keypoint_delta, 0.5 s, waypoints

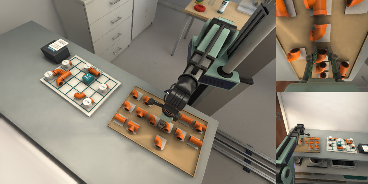R 191 665 269, 0 100 0, 48 0 88, 30. Base. Camera 711, 8 83 55, 100 -10 0

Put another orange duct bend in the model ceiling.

R452435526510501508488501491 B500500500
